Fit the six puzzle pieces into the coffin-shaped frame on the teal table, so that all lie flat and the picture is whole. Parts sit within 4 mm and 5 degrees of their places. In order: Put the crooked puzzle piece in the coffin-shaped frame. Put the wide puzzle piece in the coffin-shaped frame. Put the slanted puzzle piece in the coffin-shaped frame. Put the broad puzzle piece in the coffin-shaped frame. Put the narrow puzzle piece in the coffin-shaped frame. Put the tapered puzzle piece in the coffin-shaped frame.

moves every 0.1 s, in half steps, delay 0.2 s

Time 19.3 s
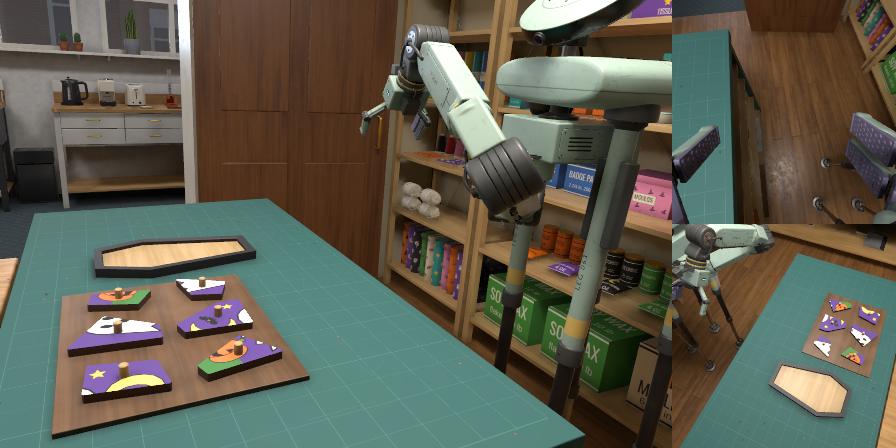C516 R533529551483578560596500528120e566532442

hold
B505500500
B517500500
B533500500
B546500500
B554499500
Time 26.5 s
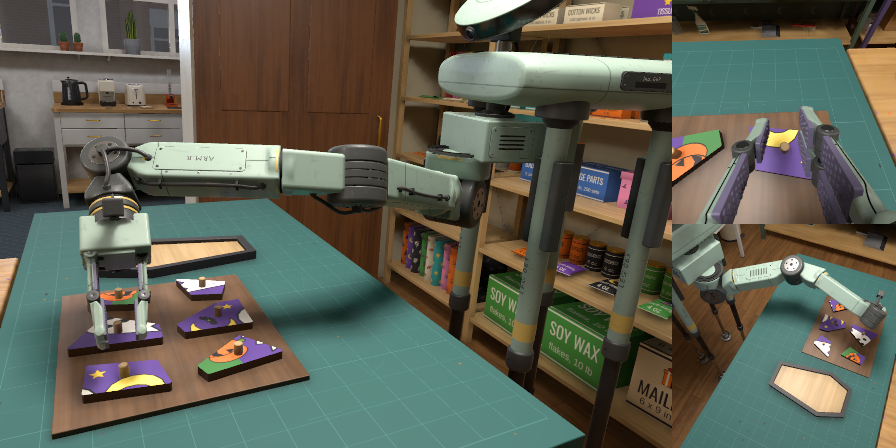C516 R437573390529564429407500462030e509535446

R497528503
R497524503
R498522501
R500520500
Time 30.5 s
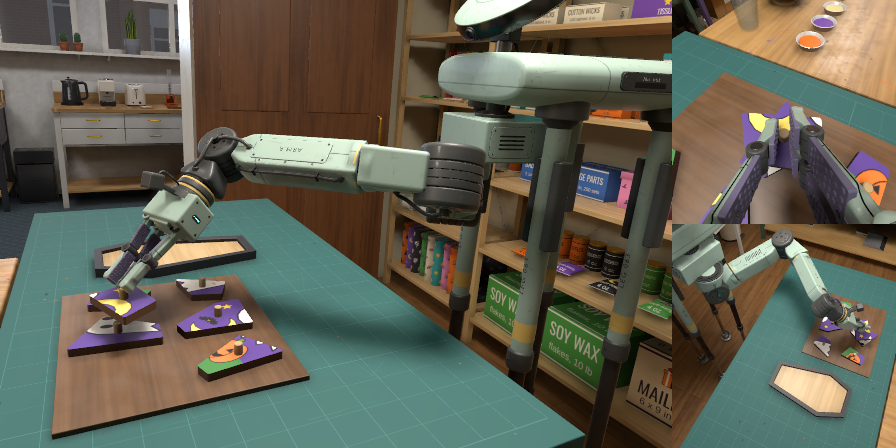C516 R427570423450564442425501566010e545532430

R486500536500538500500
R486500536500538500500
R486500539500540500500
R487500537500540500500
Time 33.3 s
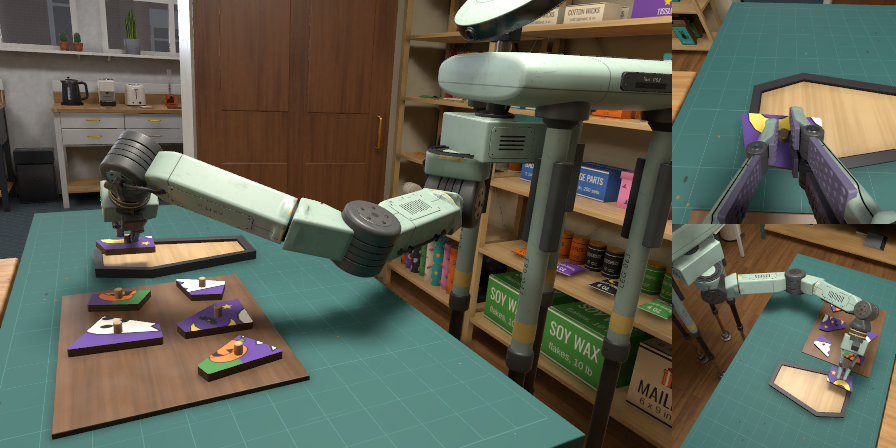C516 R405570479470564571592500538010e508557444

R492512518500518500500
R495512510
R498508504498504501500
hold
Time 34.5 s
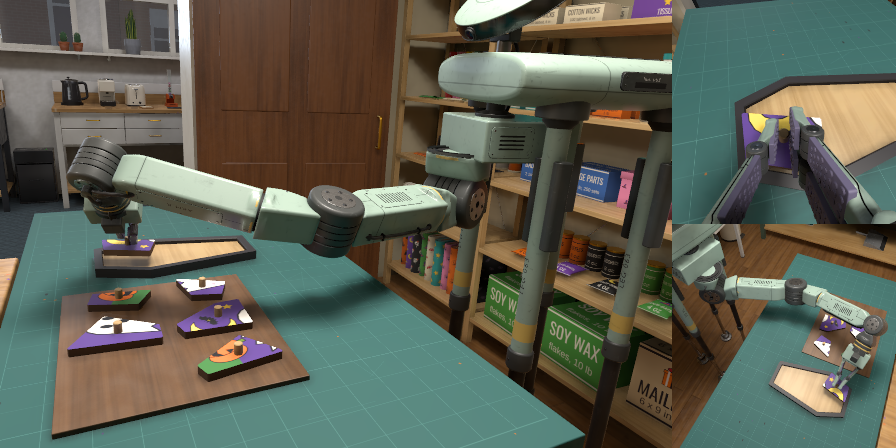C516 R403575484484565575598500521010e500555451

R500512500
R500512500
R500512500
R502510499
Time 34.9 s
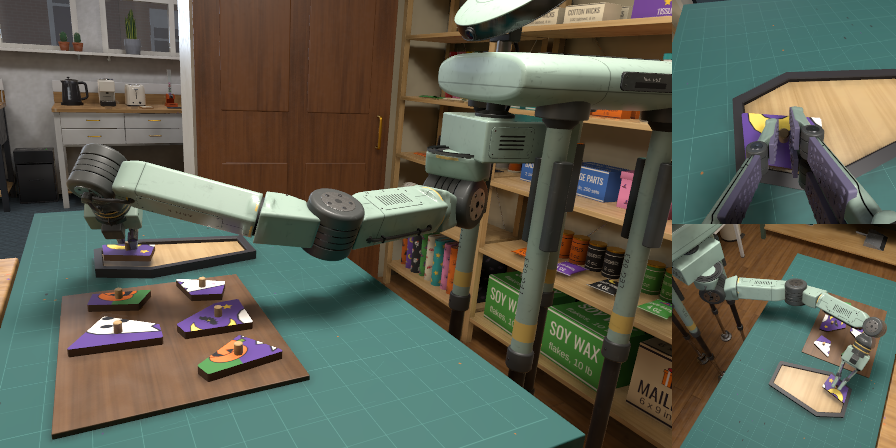C516 R403577484484565575598500521010e500557451

R502510499
R499510498
R499510498
R500508500
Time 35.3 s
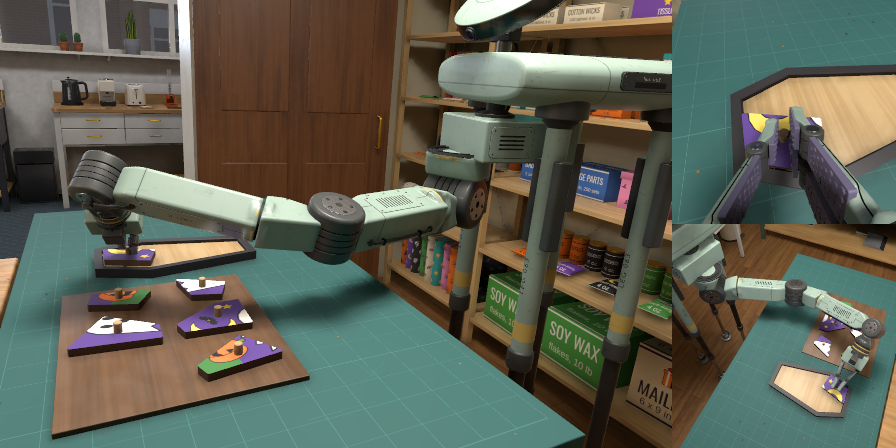C516 R403580484484565575598500521010e500558451

R500506500
R500504500
hold
hold
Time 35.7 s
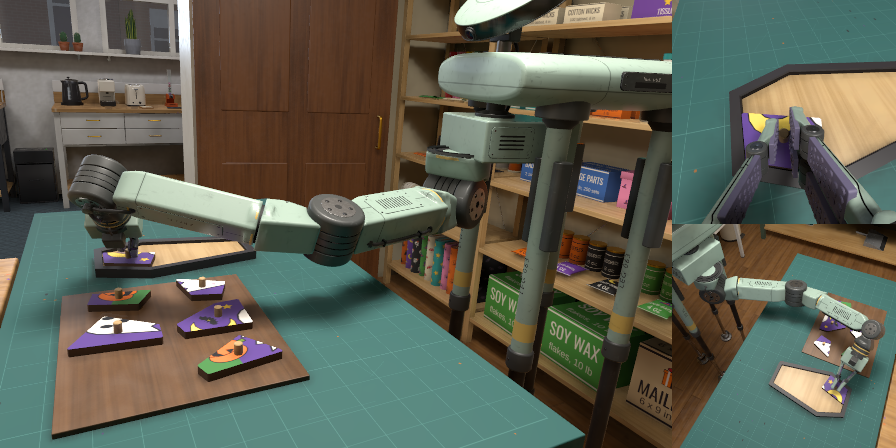C516 R403581484484565575598500521010e500559451

R500500500500500500520
hold
hold
hold
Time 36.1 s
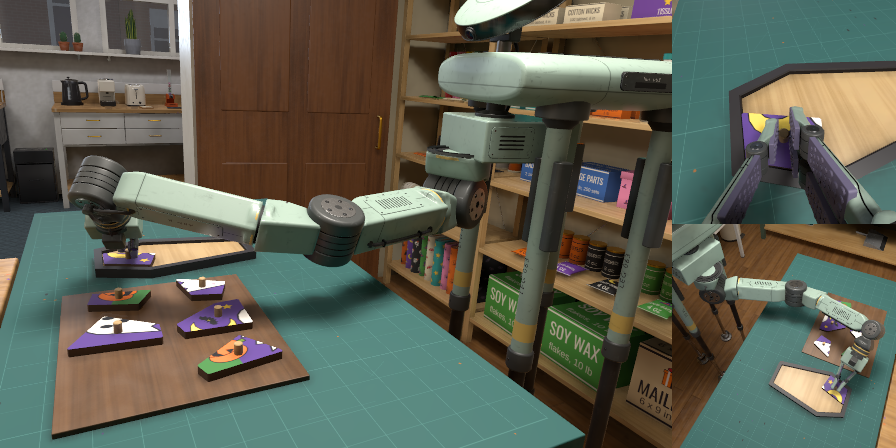C516 R403581484484565575598500521015e500559451

hold
hold
hold
hold
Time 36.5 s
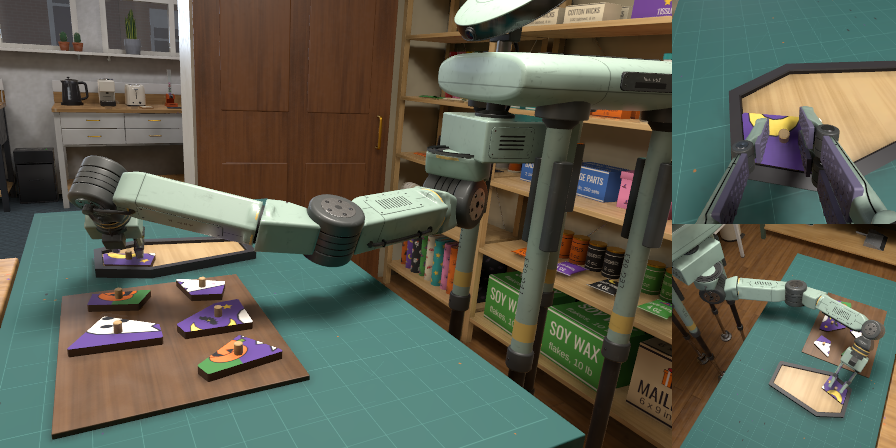C516 R403581484484565575598500521031e500559451

R500490500
R502478499
R509464492500496500500
R517462483500490500500
R534468466500482500500
R550480454502474499500
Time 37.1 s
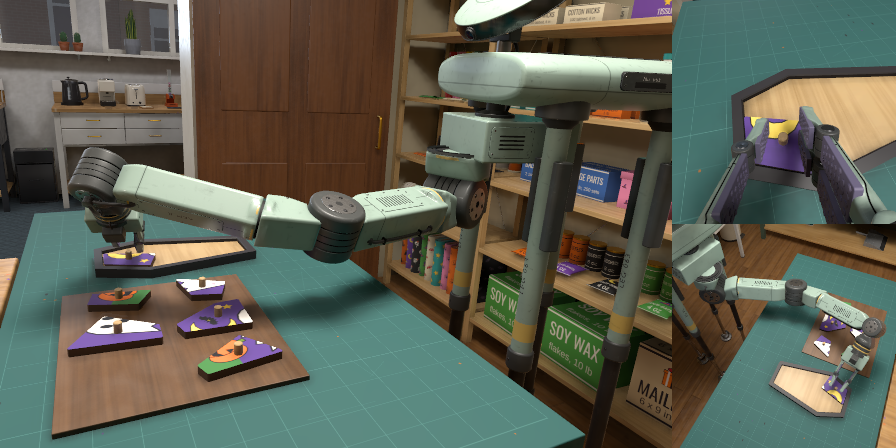C516 R404576483482565574597500523031e503556448

R562490443503468500500
R567496437501466502500
R568500435500466500500
R567500437500466500500
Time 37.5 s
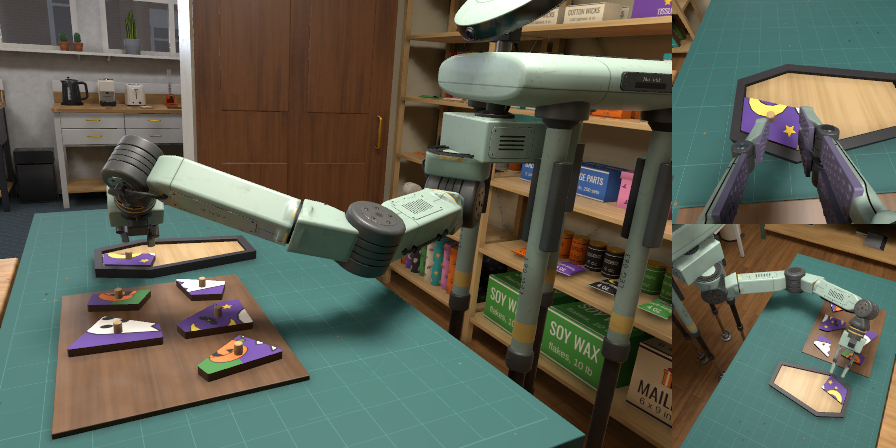C516 R415572472467564569590500543031e524560433

R568500435502466499500
R568500438502466499500
R570500437500464500500
R565500438500466500500
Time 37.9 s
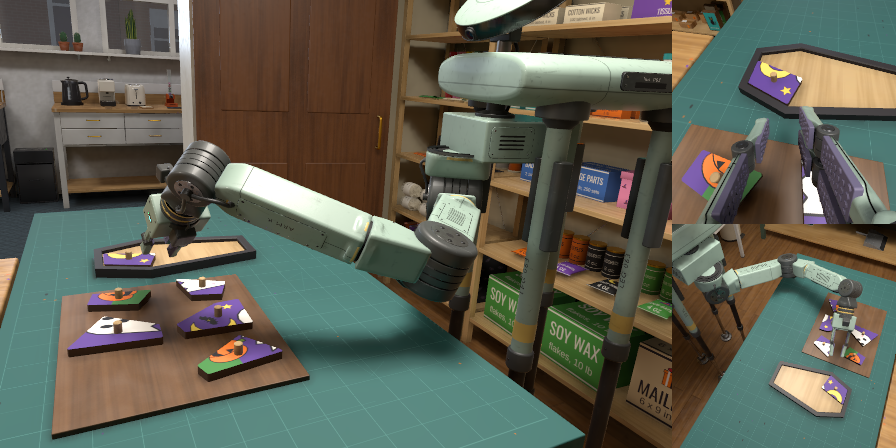C516 R429572458450564558576500565031e548562425

R567500437500466500500
R567502437500466500500
R567502437500464500500
R564502442502466499500
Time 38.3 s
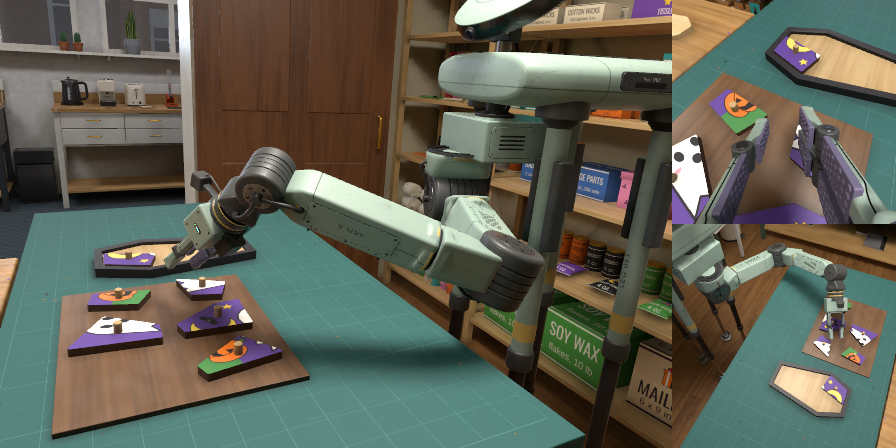C516 R444572445436564543556500583031e571563423

R556508449502472499500e578496514
R544516459500478500500e561498513
R526520475500486500500
R511520488
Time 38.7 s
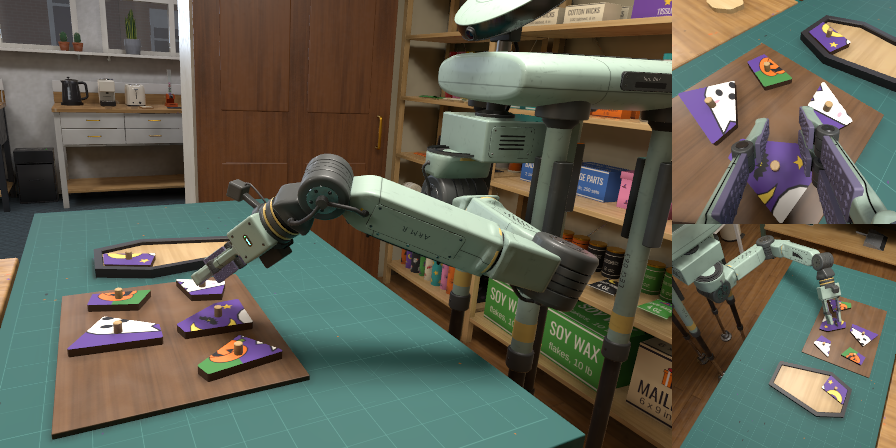C516 R457573433428564527535500594031e588562426

R503508497500498500500
R502504499
hold
hold
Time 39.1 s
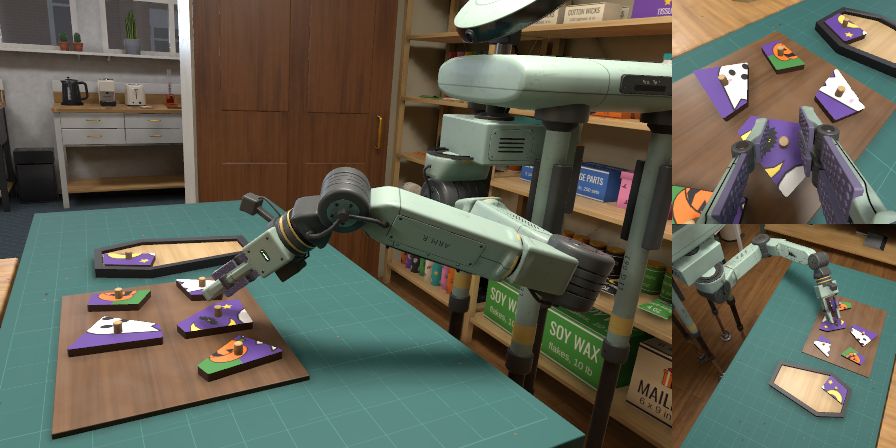C516 R459576431427564524531500595031e590564426

R500510500499500498500
R500520500
R500522500
R500520500
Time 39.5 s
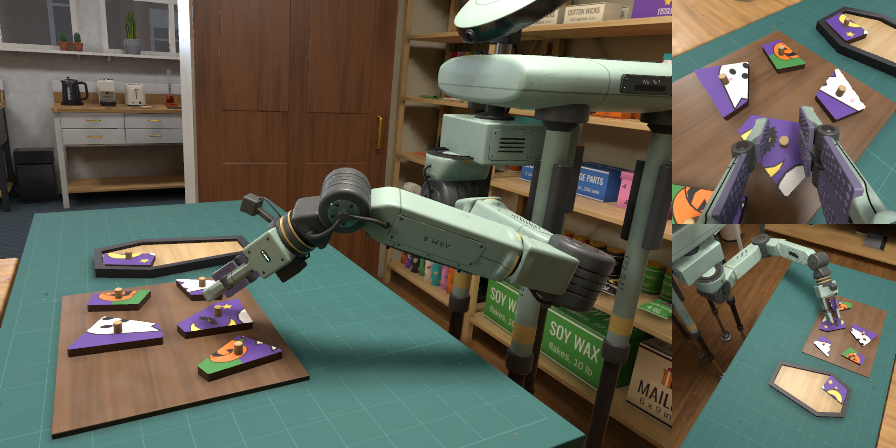C516 R459578430427564523531500595031e590564426

R500516500
R500512500
hold
hold
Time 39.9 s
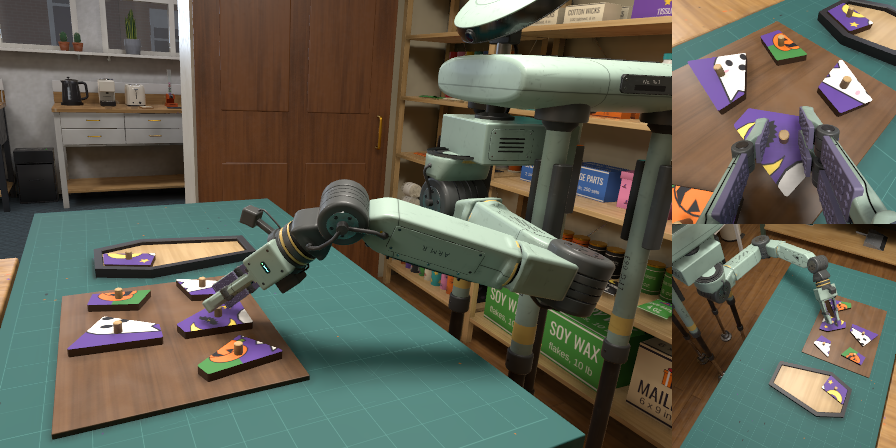C516 R459582430427564523531500595031e591566427

R500500500500500500469
hold
hold
hold
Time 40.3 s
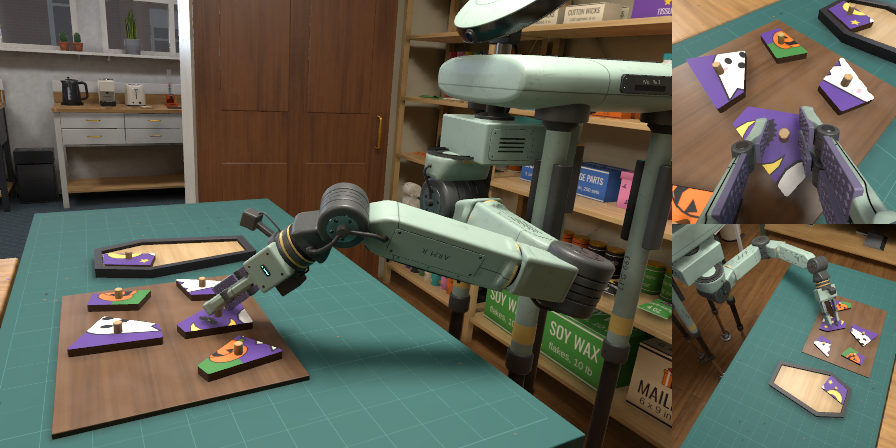C516 R459582430427564523531500595029e591566427

hold
hold
hold
hold
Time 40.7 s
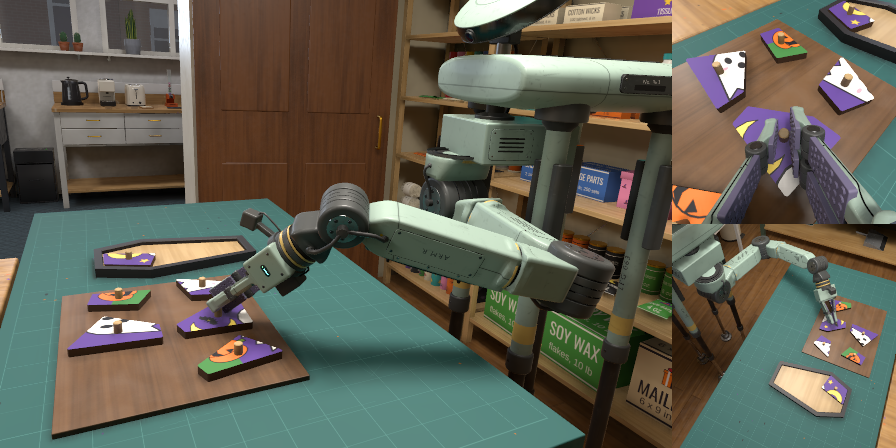C516 R459582430427564523531500595011e591566427

hold
hold
R500488500
R498474501
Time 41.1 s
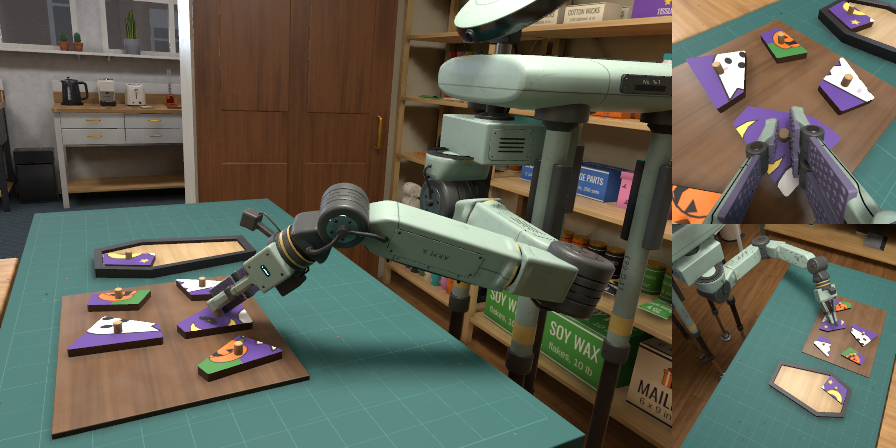C516 R459582430427564523531500595011e591566427

R492462509500502500500
R481456521
R464458541500504500500
R450466562500506500500
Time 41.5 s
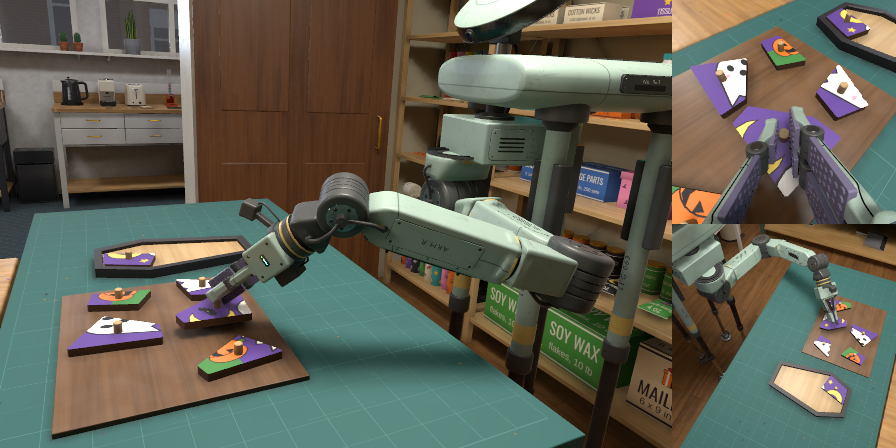C516 R458576432427564524531500595011e588562426

R442482574500508500500
R436494579500508500500
R432500583501510502500
R433500582501510502500
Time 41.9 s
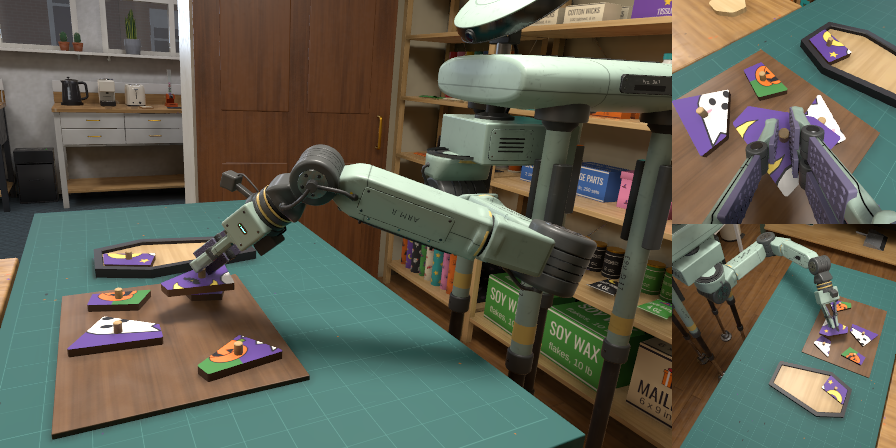C516 R447570445429565527536500593011e575556424

R433498582500508503500
R435500580498508501500
R433500582500508500500
R433500582500508500500
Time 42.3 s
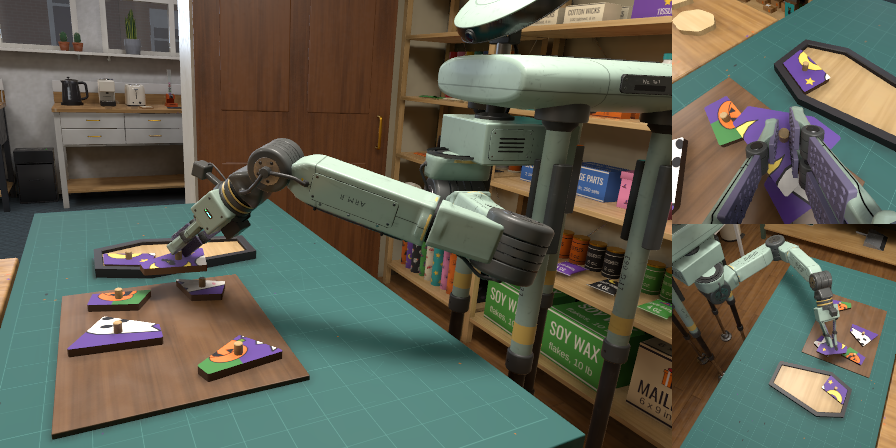C516 R433570463431564532542500591011e558552424

R432498583500508503500
R433498582500508503500
R433500585501508502500
R435502580500508500500
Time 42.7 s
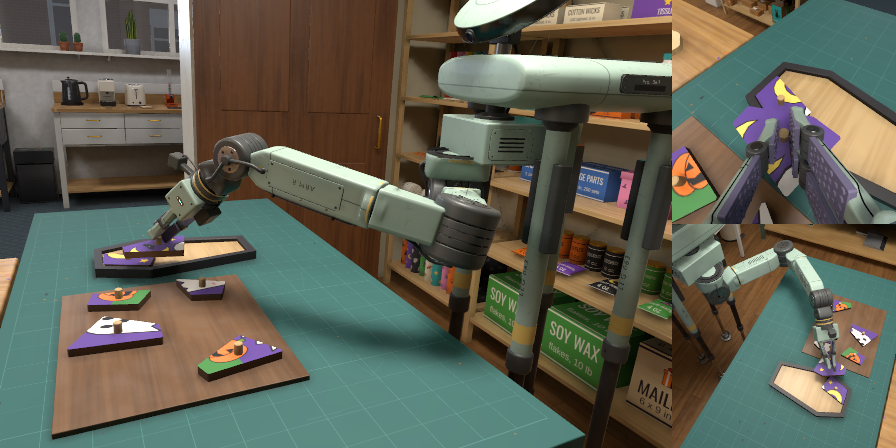C516 R418570481433564537548500588011e540548427

R442506571500508500500
R454510553500506503500
R471512533
R484514519500502500500
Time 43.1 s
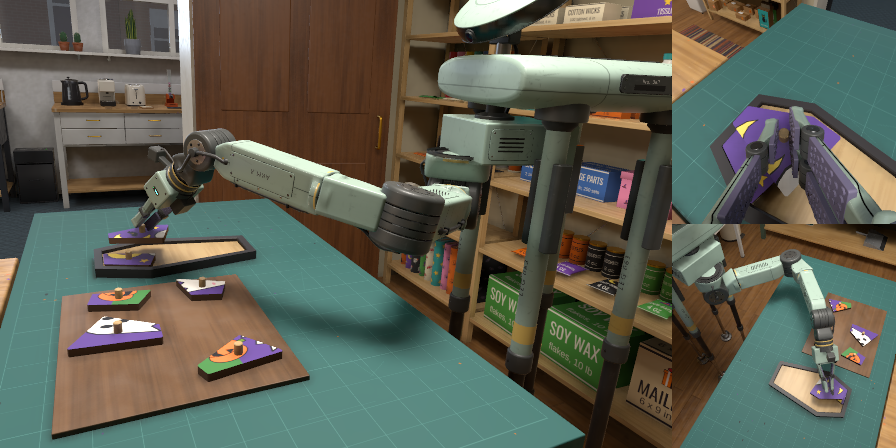C516 R405571498436565541553500585011e524547434

hold
R500502500
hold
hold
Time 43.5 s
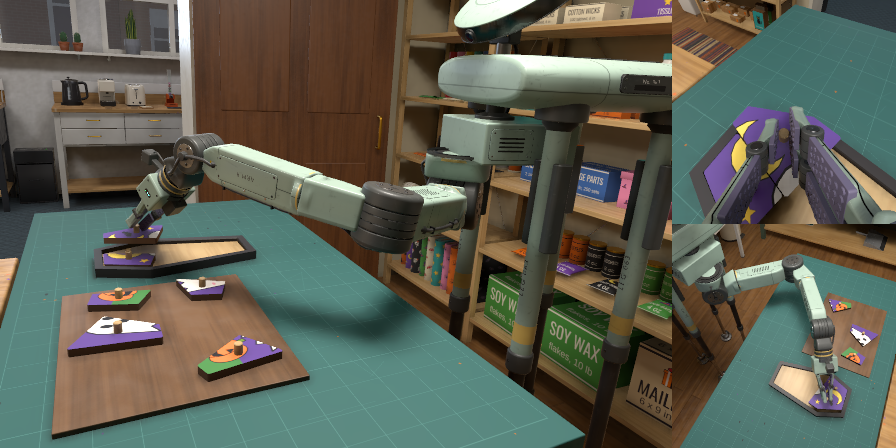C516 R402573502436564542555500584011e521548435

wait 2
R500502500
R500508500500498500500
R498512501
R498510501
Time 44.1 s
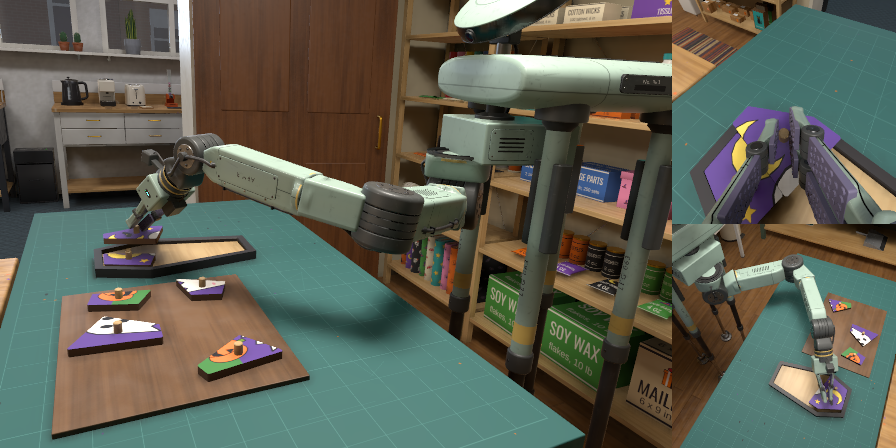C516 R402574501436564542554500584011e521548435

R500510500
R500512500
R500512500
R500512500
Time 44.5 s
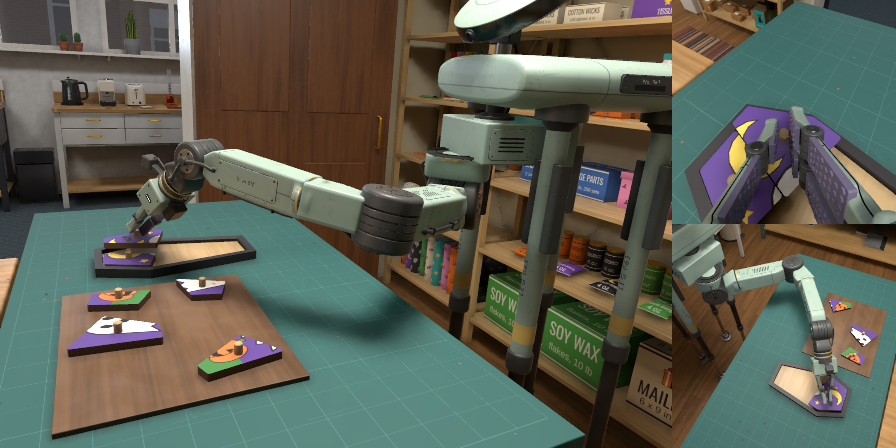C516 R402576502436564541554500584011e521549435

R500510500
R499510498502500499500
R496510498
R496510498
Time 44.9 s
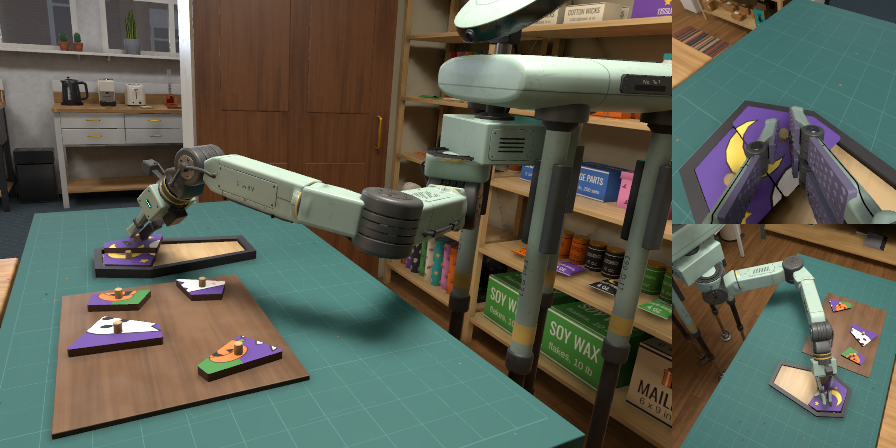C516 R402579502436564541554500584011e521550435

R496510498
R499508498
R500504500
R500502500
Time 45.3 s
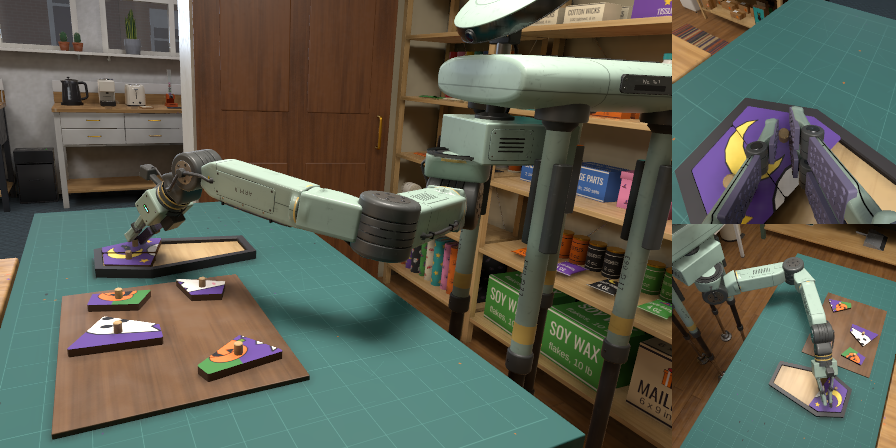C516 R401581501436564542554499584011e521552435

hold
hold
R500500500500500500520
hold
hold
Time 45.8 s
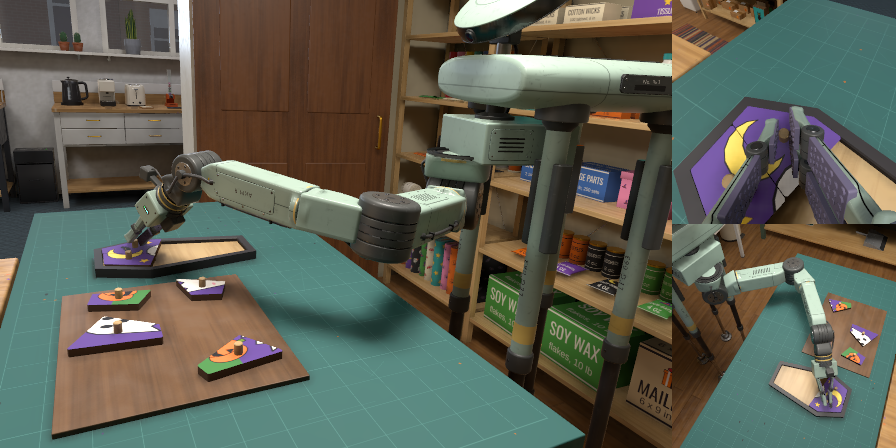C516 R401581501436564542554499584011e521552435

hold
hold
hold
hold
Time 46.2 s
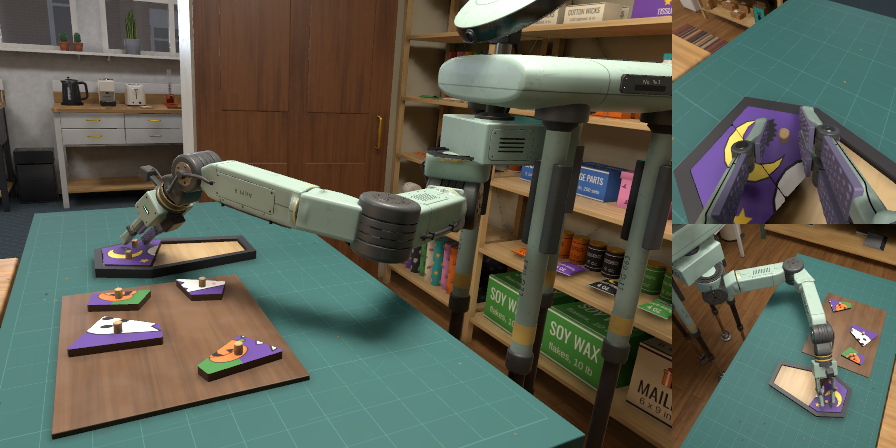C516 R401581501436564542554499584031e521552435

hold
R500490500
R502478499
R504466489500496500500
R509460474500490500500
R516466449500480503500
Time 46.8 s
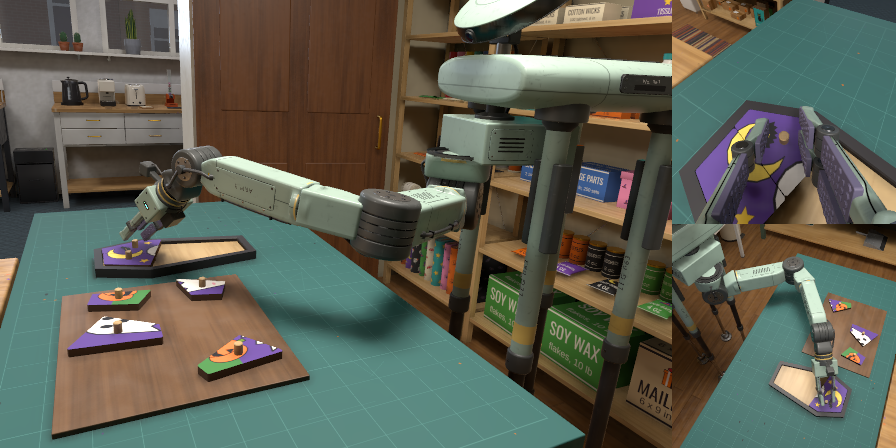C516 R401577500435564541553499585031e521549435

R522480428500472503500
R528492410501466502500
R531496404501464502500
R531500399501462504500
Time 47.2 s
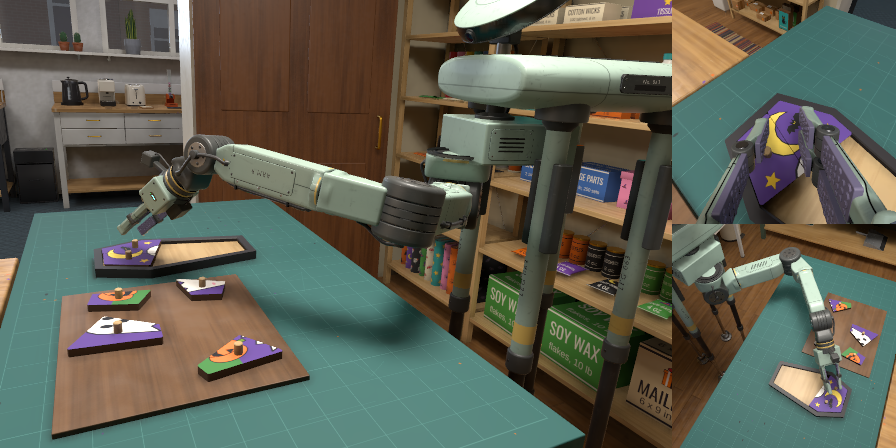C516 R406572486428563528536500593031e532543431

R531500399500460503500
R531502402500460503500
R531500402500462503500
R531500399500462503500
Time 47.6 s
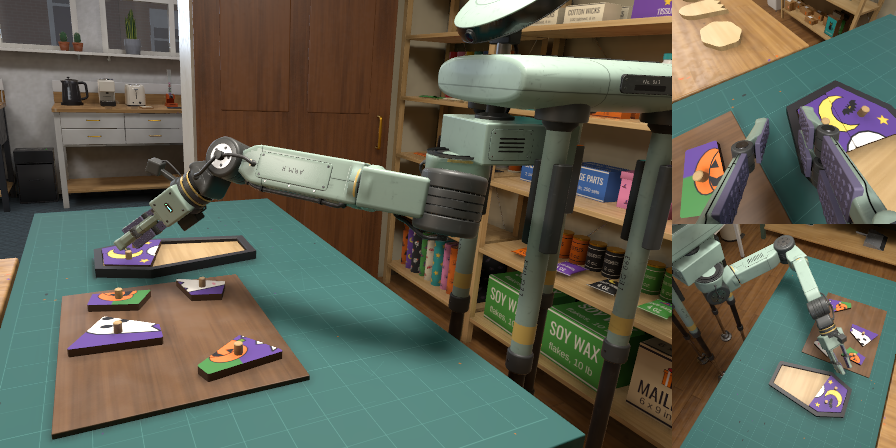C516 R412572464421561506507500600031e545539428

R533500397500460503500
R531500399500460503500
R530500403497462503500e526490499
R528500401497462503500
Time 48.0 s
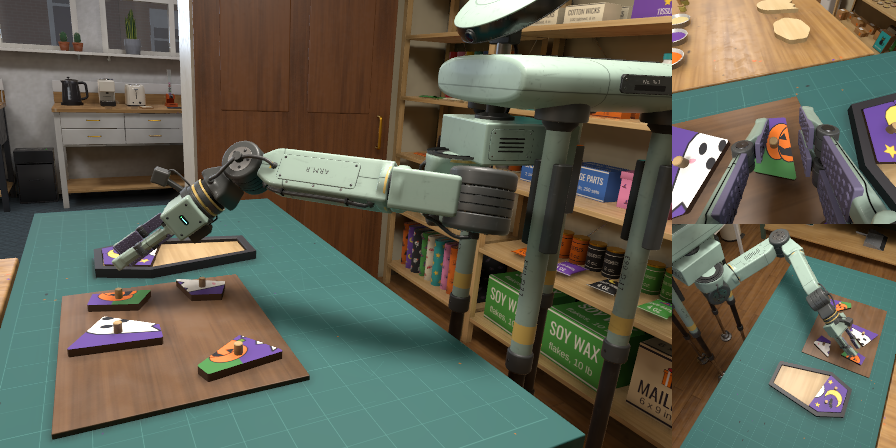C516 R419572442421559483478499598031e554538426

R530502403498462501500
R526510417498466501500
R519516436498474501500
R511520461498484501500
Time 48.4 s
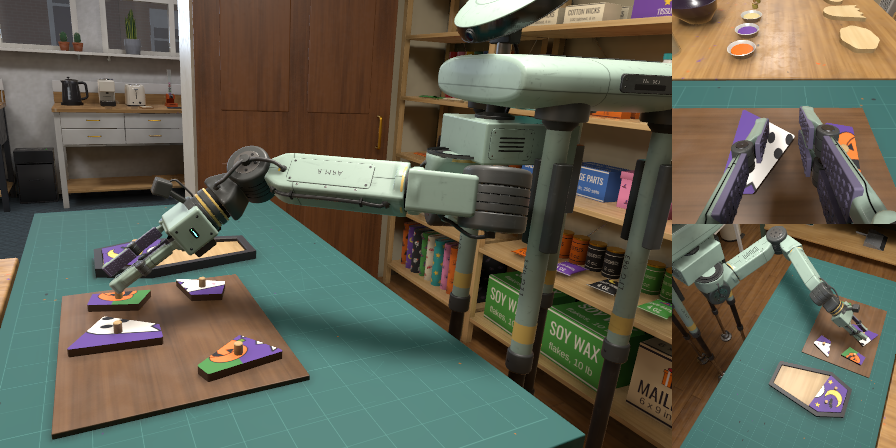C516 R425573422428558462454500589031e558538426

R507518481
R502510496
R500504500500498500500
hold
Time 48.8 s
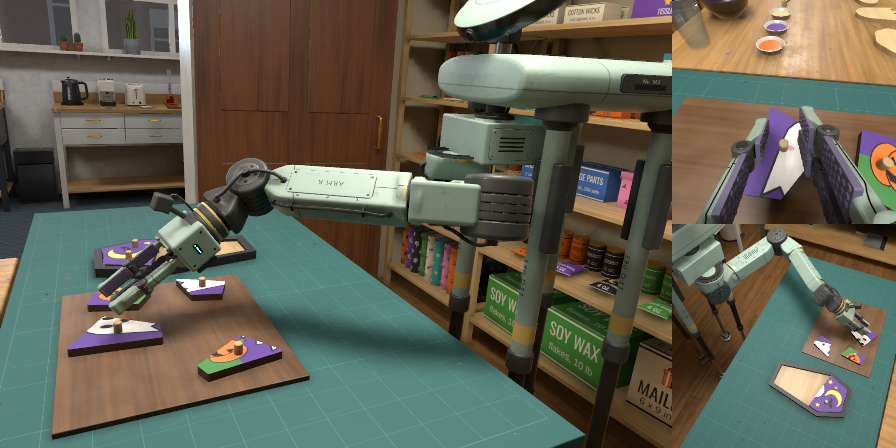C516 R427576417430557457447500585031e558540425

hold
R500510500
R500520500e500502500
R498522501e497504500
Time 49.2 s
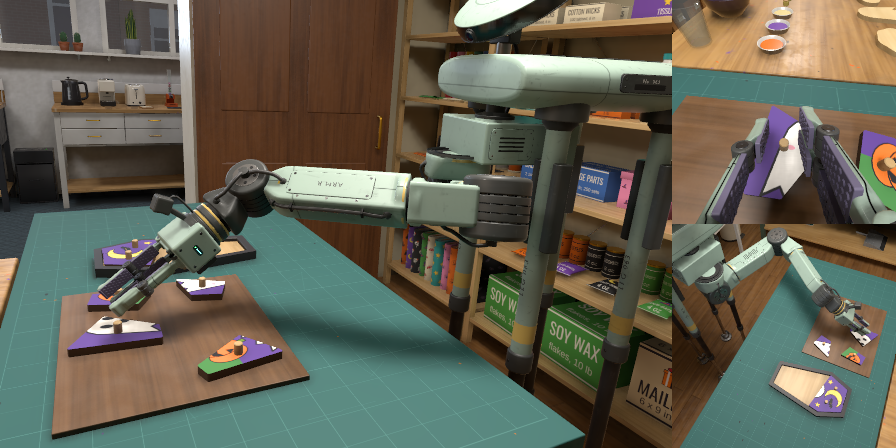C516 R427577417431557456447500585031e558540425

R500520500
R500516500
R500512500
hold
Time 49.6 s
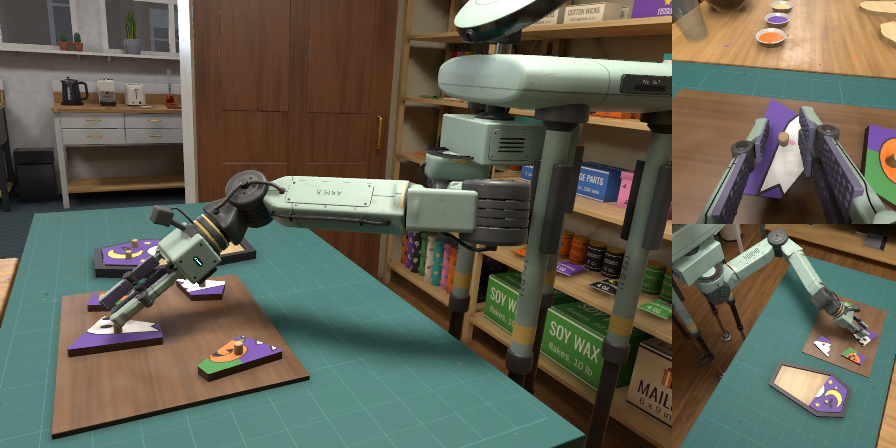C516 R427581417431557456447500585031e558542425

hold
R500500500500500500469
hold
hold
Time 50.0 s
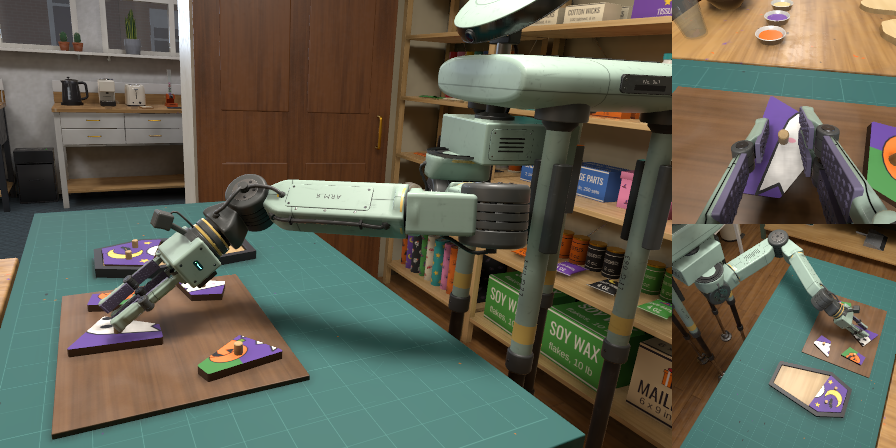C516 R427582417431557456447500585030e558542425

hold
hold
hold
hold
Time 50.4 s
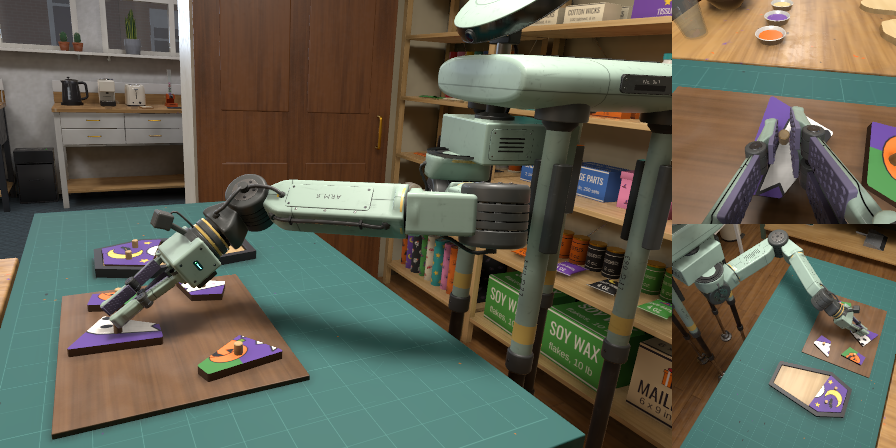C516 R427582417431557456447500585011e558542425

hold
hold
hold
R500488500
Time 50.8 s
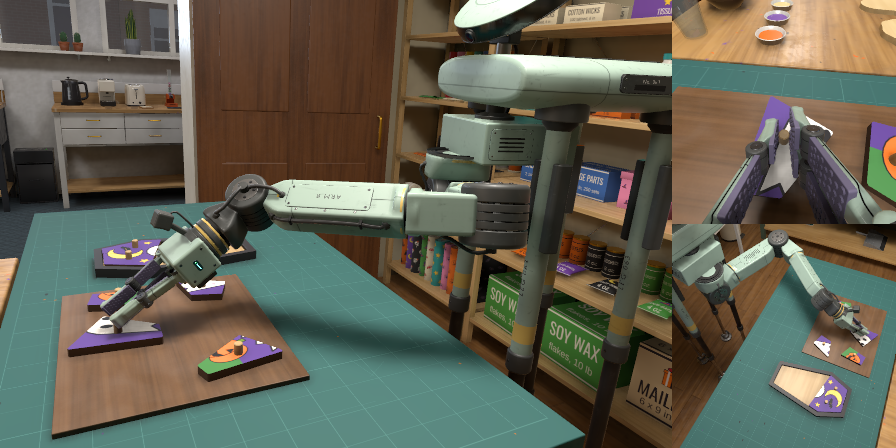C516 R427582417431557456447500585011e558542425

R501476502
R501462513
R499454527500498500500
R499456554500494500500
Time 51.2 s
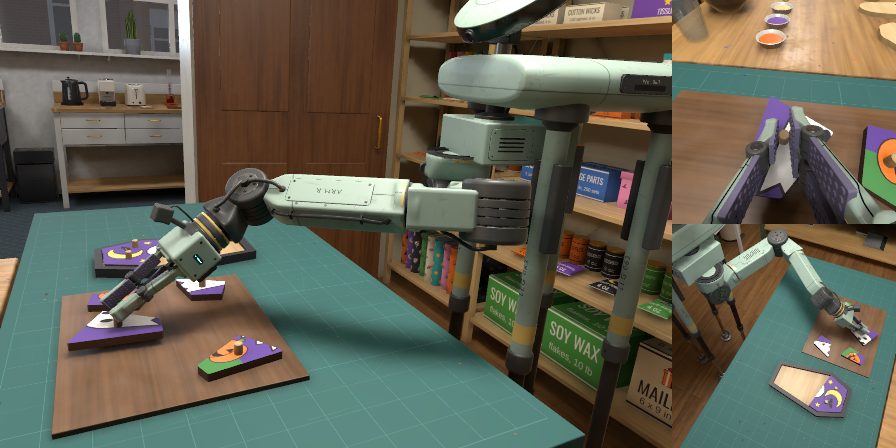C516 R427578418431557456447500585011e558540425

R497464579500492500500e469462513
R497480598499492498500
R497494603499490498500
R498500608500488500500
